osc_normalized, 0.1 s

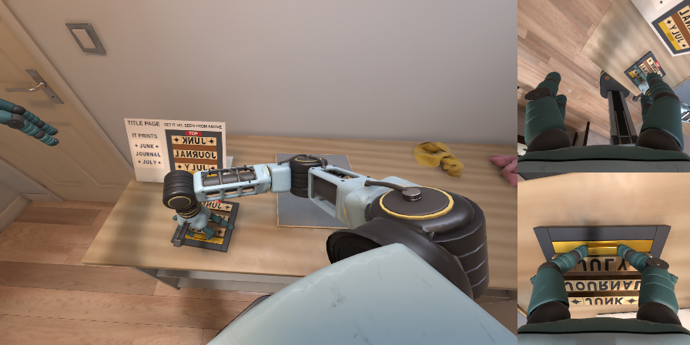R 415 -42 34, 1 0 -100, 71 70 1, 35, tips 18 -27 131, 19 25 132, -19 92 115, -19 -92 115. L 564 171 381, 0 0 -100, 0 -100 0, 112, tips 19 66 131, 19 -66 131, -19 -66 131, -19 66 131. Base. Head -36 50. Camera 117 -44 601, 52 -38 -77, -59 -81 0

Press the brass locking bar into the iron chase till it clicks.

[0.000, 0.000, 0.000, 0.000, 0.000, 0.000, 0.63, -0.002, 0.022, -0.008, 0.000, 0.000, 0.000, 0.000, 0.000, 0.000, 0.000, 0.000, 0.000, 0.000, 0.000, 0.000, 0.000, 0.000, 0.000, -1.00, 0.000, 0.000, 0.000, 0.000, 0.000, 0.000, 0.000, 0.000, 0.000, 0.000, 0.000, 0.000, 0.000, 0.000, 0.000, 0.000, 0.000]
